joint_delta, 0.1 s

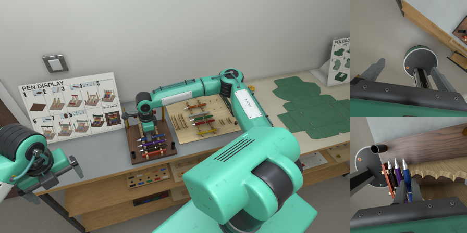R joints 93 30 -100 96 100 -81 -4, 571 -99 81, -14 6 -99, 92 -37 -16, 13. L joints 121 62 -91 122 -63 104 -116, 426 283 331, 0 0 -100, 0 -100 0, 110. Torso joints 593. Camera 45 201 915, 50 -44 -75, -63 -78 4

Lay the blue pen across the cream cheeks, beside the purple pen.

R497500499499497503500496
